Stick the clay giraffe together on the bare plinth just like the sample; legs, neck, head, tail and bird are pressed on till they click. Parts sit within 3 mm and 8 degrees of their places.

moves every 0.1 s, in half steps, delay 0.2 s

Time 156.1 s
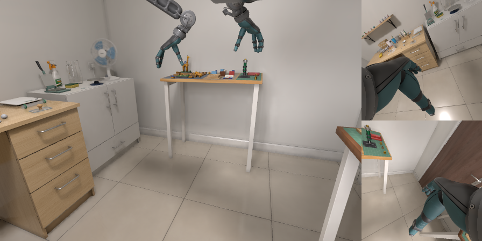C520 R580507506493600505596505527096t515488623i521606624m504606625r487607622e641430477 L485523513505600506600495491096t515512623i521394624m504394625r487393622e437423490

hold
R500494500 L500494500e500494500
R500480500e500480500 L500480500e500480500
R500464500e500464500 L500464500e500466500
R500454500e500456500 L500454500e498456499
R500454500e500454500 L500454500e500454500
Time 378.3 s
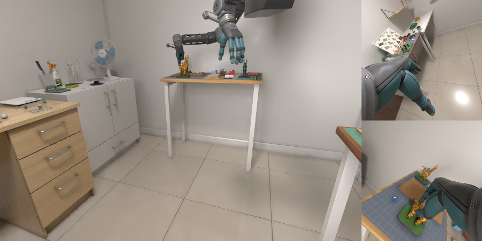C520 R495533695501599514518486597011t515528625i515565625m506544574r490540566e581481674 L545516457493600503474495596096t515512623i521394624m504394625r487393622e582415419

R501508498
R501506498
R504510498
R508518498
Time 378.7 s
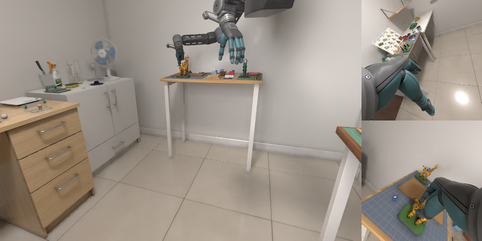C520 R495534695501599514518486597011t515528625i515565625m506544574r490540566e581482674 L545516457493600503474495596096t515512623i521394624m504394625r487393622e582415419

R510522494
R511524493
R512528491i499500501
R514530492
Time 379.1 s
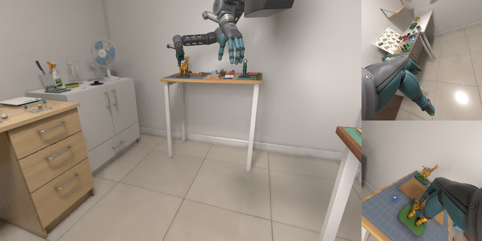C520 R496534695500599516518485597011t515528625i516565625m506544574r490540566e582482674 L545516457493600503474495596096t515512623i521394624m504394625r487393622e582415419

hold
hold
R512526491
R509522492i499502501
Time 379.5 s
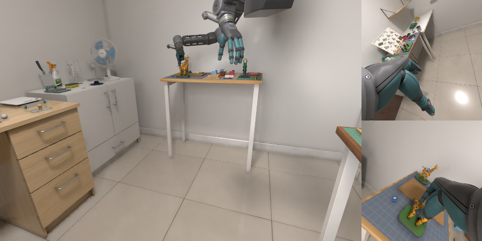C520 R496534695500599517518484597010t515528625i515564625m506544574r490540566e582482674 L544516458493600503474495596096t515512623i521394624m504394625r487393622e582415419

R507518492
R506516494
hold
Ri499501500
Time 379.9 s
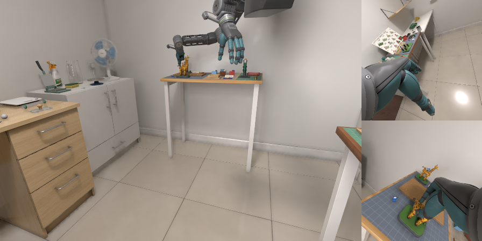C520 R496534695500599516518484597011t515528625i515564626m506544574r490540566e582482674 L545516457493600503474495596096t515512623i521394624m504394625r487393622e582415419

hold
R507516495
R507514495
R502502497
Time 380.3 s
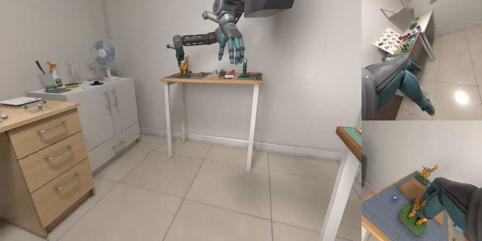C520 R495534695500599516518484597011t515528625i515565625m506544575r490540566e582482674 L545516457493600503474495596096t515512623i521394624m504394625r487393622e582415419

R496488500
R495472501
R496454502
R500440500i500499500
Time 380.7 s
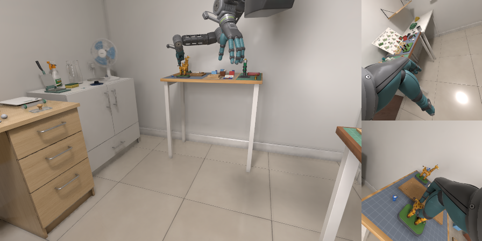C520 R495533695501599515518485597012t515528625i515566626m506544575r490540566e581482674 L545516457493600503474495596096t515512623i521394624m504394625r487393622e582416419

R500434496
R498440496
R499454497
R501472498
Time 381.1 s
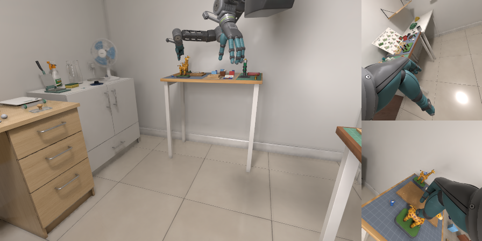C520 R495521694501599514518486597011t515528625i515565626m506544575r490540566e580479676 L545516457493600503474495596096t515512623i521394624m504394625r487393622e582415419

R500488500
hold
hold
hold
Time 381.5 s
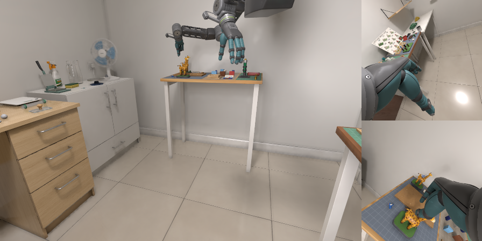C520 R495514694501599514518486597011t515528625i515565626m506544575r490540566e580478677 L545516457493600503474495596096t515512623i521394624m504394625r487393622e582415419

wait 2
B499497503
B496490513
B492479527
B488468541
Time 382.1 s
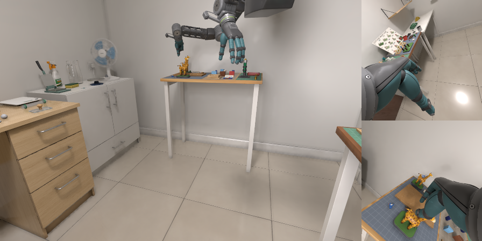C520 R494514694501599514518486597011t515528625i515565626m506544575r490540566e580478678 L546516457493600503473495596096t515512623i521394624m504394625r487393622e583415420

B483459553
B477452563
B473447569
B469445573
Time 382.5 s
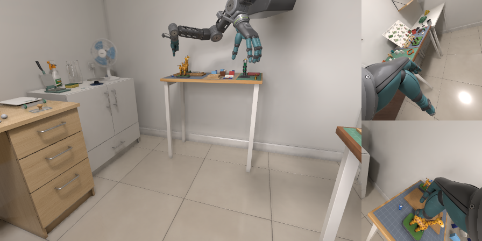C520 R483514692499599514505486599011t515528625i515565626m506544575r490540566e571478685 L566516464492600502461495592096t515512623i521394624m504394625r487393622e604416429

B465447573
B464452571
B465458566
B467464558
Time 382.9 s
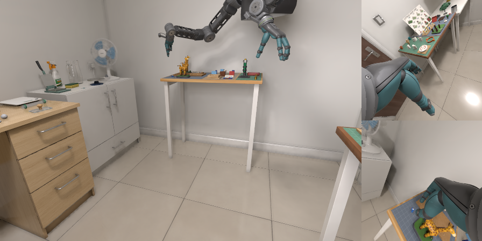C520 R471514684496599514483485597011t515528625i515565626m506544575r490540566e558478697 L602516480492600501442495581096t515512623i521394624m504394625r487393622e645416454

B472472547
B479481534
B488490521
B496497508
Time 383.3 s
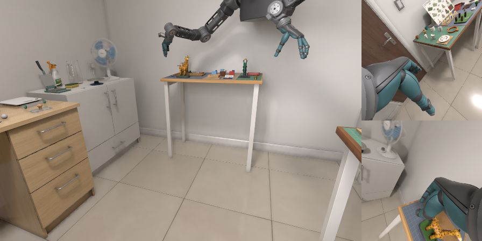C520 R467514676494599513467485593011t515528625i515565626m506544575r490540566e549478703 L629516496492600499429495570096t515512623i521394624m504394625r487393622e678416479

hold
hold
hold
hold
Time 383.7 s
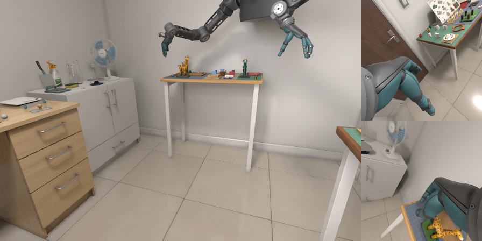C520 R466514673494599513465486593011t515528625i515565626m506544575r490540566e547478703 L633516497492600499427495569096t515512623i521394624m504394625r487393622e684415484

hold
hold
R500506500 L500506500e500506500
R500518500e500518500 L500518500e500518500
R500534500e500534500 L500532500e500532500
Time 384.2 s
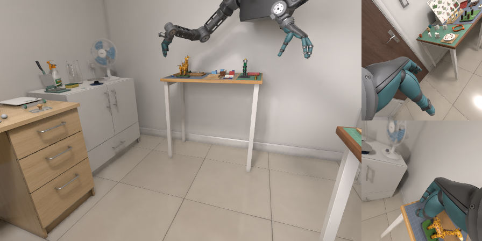C520 R466514674494599513465486593011t515528625i515565626m506544575r490540566e547478703 L633516497492600499427495569096t515512623i521394624m504394625r487393622e684415484

R500546500e500544500 L500546500e496542500
R500554500e503548499 L500556500e490546497
R500550500e503546499 L500552500e492542498
R500544500e500544500 L500544500e496542500
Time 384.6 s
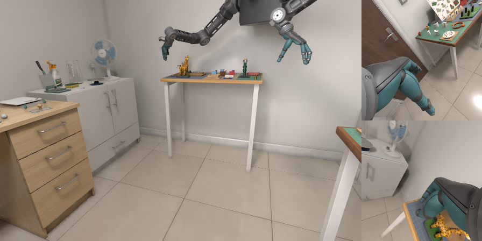C520 R466523674494599513465486593011t515528625i515565626m506544575r490540566e548484703 L633524497492600499427495569096t515512623i521394624m504394625r487393622e683422484

R500544500e500544500 L499544502e500544500
R500544500e500544500 L499544502e500544500
R500542500e500542500 L500542500e502544501
R500536500e499540502 L500534500e508542502
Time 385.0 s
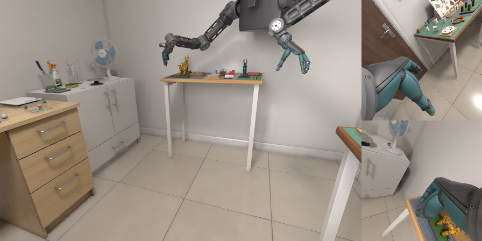C520 R466533674494599513465486593011t515528625i515565626m506544575r490540566e548494703 L633535498492600499427495569096t515512623i521394624m504394625r487393622e682431484

R500522500e496532502 L500522500e514538503
hold
hold
hold
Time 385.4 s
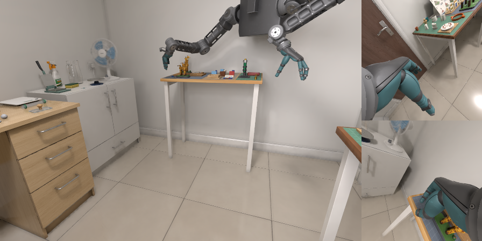C520 R466540674494599513465486593011t515528625i515565626m506544575r490540566e548503704 L633541497492600499427495569096t515512623i521394624m504394625r487393622e684440484

hold
hold
R504506514495490501500t500499500i500501500
R506510526486478504500
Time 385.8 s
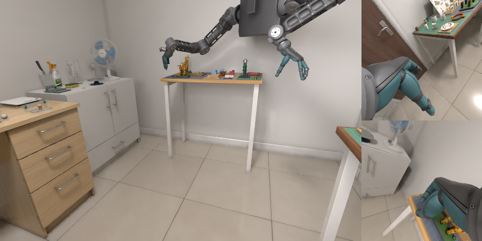C520 R466539674494599513465486593011t515528625i515565626m506544575r490540566e547503704 L633541497492600499427495569096t515512623i521394624m504394625r487393622e684441484

R510512543480466507500
R512512548477460508500
R511512550477458508500
R509514549474458508500
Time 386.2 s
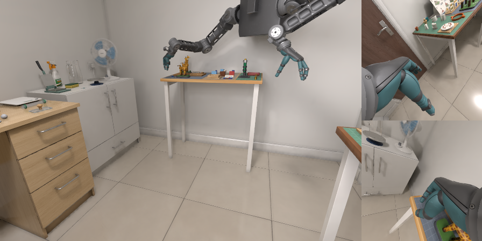C520 R468542680489599501448494585012t514527625i515566626m506544575r490540566e554501715 L633541497492600499427495569096t515512623i521394624m504394625r487393622e684441484

R510514547474458508500
R512514548474456508500
R511516550474456508500
R510516552474458508500
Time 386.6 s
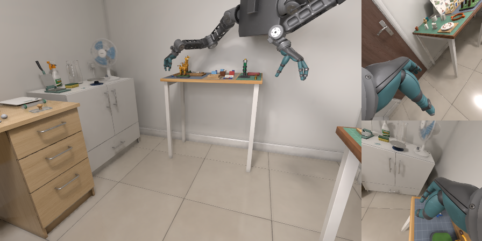C520 R470545689488597479424505564012t514527625i515566626m506544575r490540566e569492733 L633541497492600499427495569096t515512623i521394624m504394625r487393622e684441484

R508516551476458509500e545472526
R507516548477458508500e526464524
R506514545477460508500
R506512542477464508500
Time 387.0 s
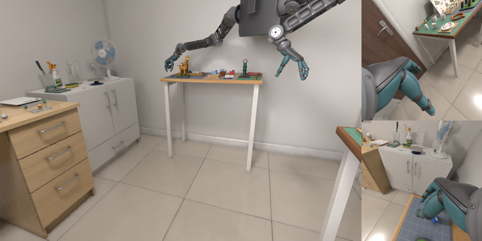C520 R472548698493591458407510535012t514527625i515566626m506544575r490540566e583487740 L633541497492600499427495569096t515512623i521394624m504394625r487393622e684440484

R507512541480464507500
R508514539478462506500
R506516538475460507500
R506518538474458508500
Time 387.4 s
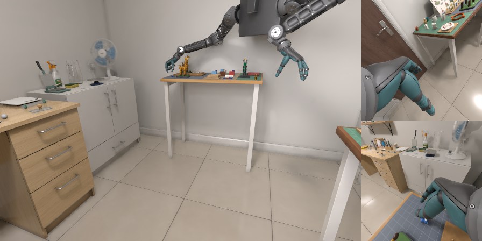C520 R474551708503583444401509507012t514527625i515566626m506544575r490540566e584485741 L633541497492600499427495569096t515512623i521394624m504394625r487393622e684440484

R507516536478460510500
R505512528483468509500
R503508518489480503500
R503504511496490500500
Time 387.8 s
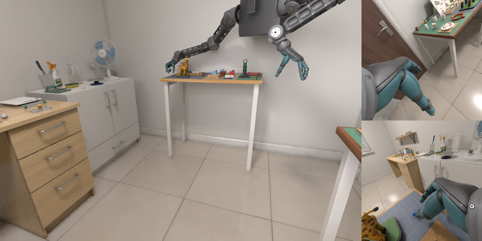C520 R475554716517572433403501477012t514527625i515566626m506544575r490540566e575495732 L633541497492600499427495569096t515512623i521394624m504394625r487393622e684440484

R501502505500496500500
hold
hold
hold
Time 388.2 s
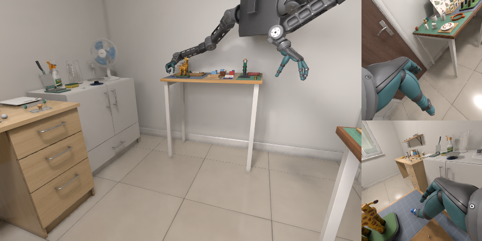C520 R476554718521570432405499470012t514527625i515566626m506544575r490540566e567495729 L633541497492600499427495569096t515512623i521394624m504394625r487393622e684440484

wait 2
R506510490t501498500i500503500
R510520478
R514526471502502501500
R511526472
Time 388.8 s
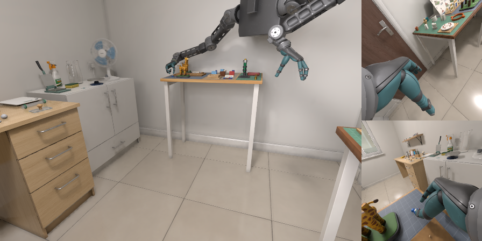C520 R476555716521570432404500470014t515526625i515567626m506544575r490540566e568496729 L633541497492600499427495569096t515512623i521394624m504394625r487393622e684440484

R507522479
R503516486
hold
hold
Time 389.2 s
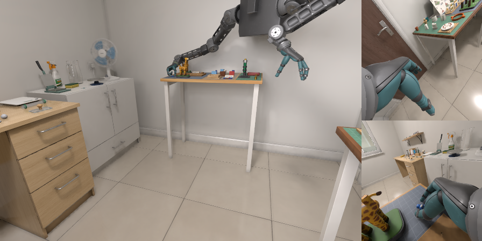C520 R478561711520571432404499471016t515525625i515568626m506544575r490540566e572499728 L633541497492600499427495569096t515512623i521394624m504394625r487393622e684440484

Rt498500499
R501502498
Rt499506500i500494500
R501502498t499504500
R502502497t499504500i500493499
Rt499505500i500493500
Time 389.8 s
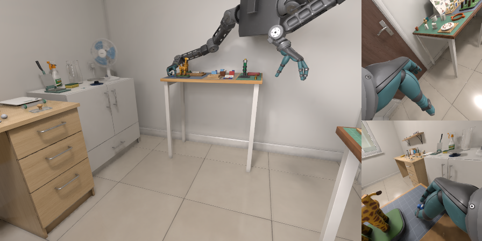C520 R478561710520571432404499471013t516527624i516566626m506544575r490540566e572500728 L633541497492600499427495569096t515512623i521394624m504394625r487393622e684440484

Ri500494500
Rt499504500i501495500
Rt499505500i501493500
Rt499505500i501494500
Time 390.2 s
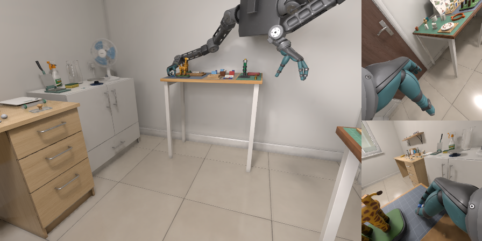C520 R478561710520571432404499471004t516532625i516558626m506544575r490540566e573500728 L633541497492600499427495569096t515512623i521394624m504394625r487393622e684440484

Ri500499499
Rt499505498i501494497m500500499
Rt499510496i501490496m500500497r500500497
Ri501491496
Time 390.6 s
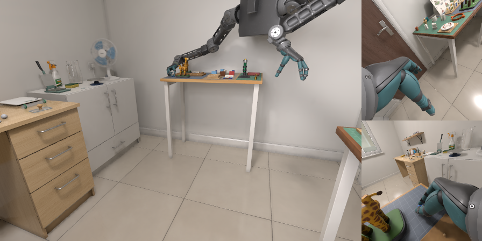C520 R478561710520571432404499471001t516533626i516555627m506544575r490540566e573500728 L633541497492600499427495569096t515512623i521394624m504394625r487393622e684440484

Ri501493497m501500497r500500497
Rt501511497i501495498m501500497r500500497
Ri501495498m500500497
Ri501495498m500500497r500500497
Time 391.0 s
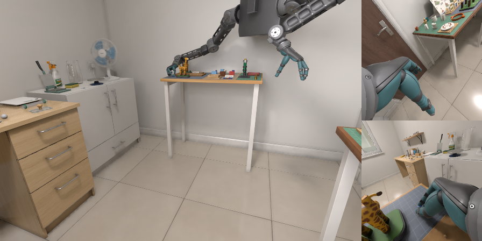C520 R478561710520571432404499471000t516532625i517552626m506544571r490540563e573500728 L633541497492600499427495569096t515512623i521394624m504394625r487393622e684440484

R503492502
R503480502502498501500i501495498m500500497r500501497
R502468501508492509500i500498498m500500497
R500466500515486518500t499509499i500496499m500500497e516482521
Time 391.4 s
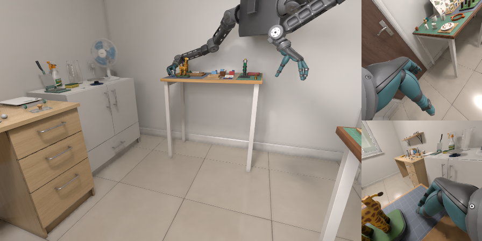C520 R479559710520571432404499471000t516536624i517548624m506544568r490540559e573499728 L633541497492600499427495569096t515512623i521394624m504394625r487393622e684440484

R500470500522480526500t500509498i501495498m500501498r500502499e519484520
R503478499525476533500t500510498i501494498e520492514
R503482499526476535500t500510497i501492497m500501499e523498508
R501484498526476535500i501492497m500500499r500501499e524500507
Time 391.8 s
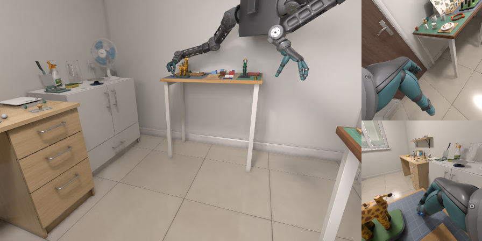C520 R479553710515582444409489459000t516539624i517549625m506545564r490542557e577496732 L633541497492600499427495569096t515512623i521394624m504394625r487393622e684441484

R502486497526476535500e522500506
R504488498526476535500t501505498i501495498m500500499
R504490498527476534500t500504499i501497499m500500501r500499501
R503490499527476534500t500503499m500499503r500498503
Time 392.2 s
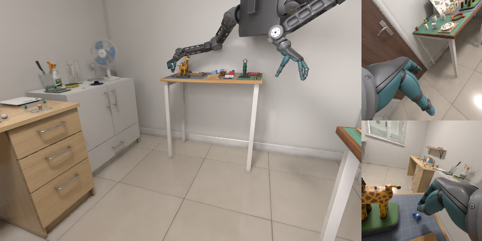C520 R479551711500593463423476440000t515540624i517550625m506545563r490543556e582496734 L633541497492600499427495569096t515512623i521394624m504394625r487393622e684441484

R503492499527476534500m500499504
R504492498529476535500r500499503
R504494498529478535500m500500502
R504496500530478533500
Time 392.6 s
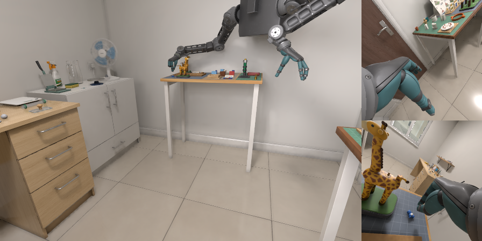C520 R478549711480596480443472423000t515539624i517551625m506544566r490541559e587497734 L633541497492600499427495569096t515512623i521394624m504394625r487393622e684440484

R504498500530476533500e525504500
R503498499530476533500
R503500499530476533500
R505502499531478531500
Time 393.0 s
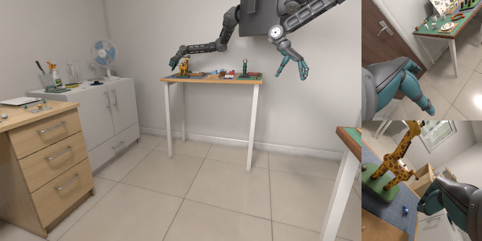C520 R478548711457590495465479409000t515539624i517551625m506544568r490541560e593499734 L633541497492600499427495569096t515512623i521394624m504394625r487393622e684440484

R504516500531478531500
R503532502529478530500
R502546501521484524500
R503548499513490514500
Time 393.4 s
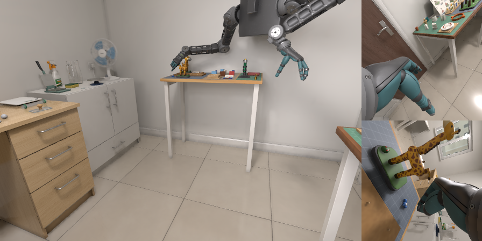C520 R478549712437577505484494401000t515539624i517551625m506544568r490541560e598501732 L633541497492600499427495569096t515512623i521394624m504394625r487393622e684440484

R500532500506496506500
R500514500
R499504502
R500502500500500500500
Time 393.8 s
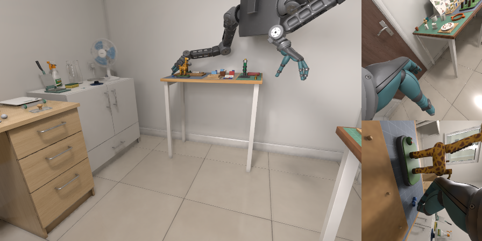C520 R478557712429570507491501400000t515539624i517551625m506544568r490541560e600506728 L633541497492600499427495569096t515512623i521394624m504394625r487393622e684441484

R500500500
hold
hold
Ri500497499
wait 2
